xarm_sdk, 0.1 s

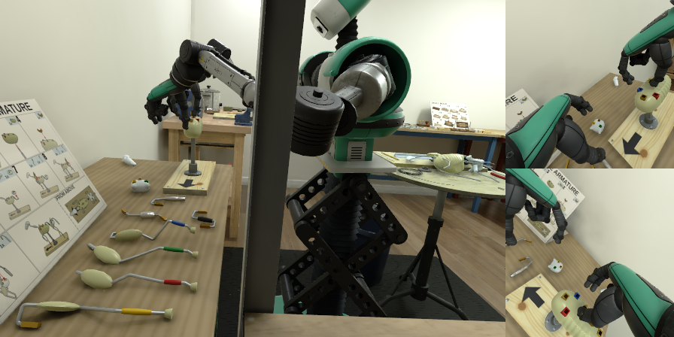R 498 -47 1080, 0 -1 -100, 97 25 -1, 37, tips 16 19 125, 24 70 126, 6 70 125, -10 41 66, -22 39 59. L 506 120 1070, -4 -33 -94, -93 37 -9, 72, tips 15 -3 124, 24 -90 126, 6 -91 125, -10 -40 66, -21 -39 59. Base. Camera 318 995 1190, -5 -96 -26, -100 3 7
right.set_servo_cartesian([497.8, -46.6, 1080.2, -179.7, 0.3, 104.5])
right.set_gripper_position(323)
right.move_thumb(15.8, 18.7, 124.9)
right.move_index(23.6, 70.0, 125.7)
right.move_middle(6.0, 70.4, 125.4)
right.move_ring(-9.9, 40.5, 65.8)
right.move_little(-21.7, 39.3, 59.2)
left.set_servo_cartesian([506.4, 119.6, 1069.9, -174.6, -18.5, -113.3])
left.set_gripper_position(640)
left.move_thumb(15.0, -3.1, 124.4)
left.move_index(24.1, -90.1, 125.8)
left.move_middle(6.0, -90.8, 125.3)
left.move_ring(-10.0, -40.1, 66.0)
left.move_little(-21.1, -39.1, 59.4)
base.move(0.0, 0.0, 0.0)

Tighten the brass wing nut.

right.set_servo_cartesian([509.0, -55.5, 1080.7, -179.9, 0.3, 104.4])
right.set_gripper_position(180)
right.move_thumb(15.8, 25.7, 123.9)
right.move_index(23.6, 70.1, 125.7)
right.move_middle(6.0, 70.5, 125.3)
right.move_ring(-10.0, 40.4, 65.2)
right.move_little(-21.4, 39.3, 59.2)
left.set_servo_cartesian([506.9, 119.6, 1069.7, -174.6, -18.5, -113.3])
left.move_thumb(15.0, -3.4, 124.5)
left.move_middle(6.0, -90.9, 125.3)
left.move_ring(-10.1, -40.3, 65.5)
left.move_little(-21.6, -39.2, 59.0)
base.move(0.1, 0.1, 0.0)
